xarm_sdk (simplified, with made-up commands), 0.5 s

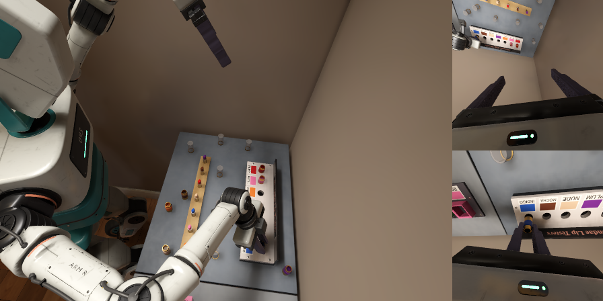R 594 -331 76, 34 -25 -91, 59 81 0, 23. L 533 39 550, 50 0 -87, 0 100 0, 128. Base. Camera 383 -514 858, 21 58 -79, 96 -28 5
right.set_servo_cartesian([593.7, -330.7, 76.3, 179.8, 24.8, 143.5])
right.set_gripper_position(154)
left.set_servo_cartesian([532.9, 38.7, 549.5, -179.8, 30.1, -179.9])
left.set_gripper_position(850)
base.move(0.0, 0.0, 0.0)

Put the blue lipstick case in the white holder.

right.set_servo_cartesian([593.8, -330.3, 55.4, 179.8, 24.8, 143.6])
right.set_gripper_position(0)
